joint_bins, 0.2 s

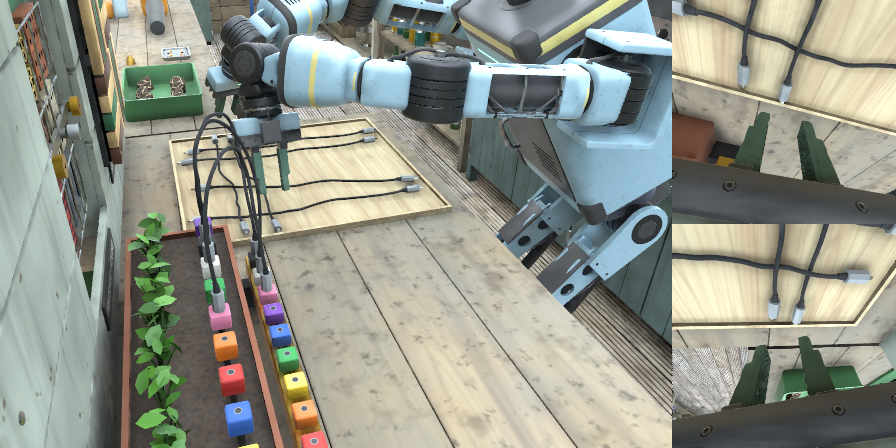R joints 135 6 -123 46 -87 84 -77, 717 -210 91, 22 -45 -87, 91 42 2, 30. L joints 128 11 -97 50 -95 104 -44, 650 184 90, -5 34 -94, -99 -16 -1, 30. Torso joints 354. Base. Camera 720 1125 577, -16 -84 -52, -98 19 0

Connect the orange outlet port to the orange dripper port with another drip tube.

122 128 127 127 126 124 127 70 123 129 127 130 126 123 131 70 128 128 128 128
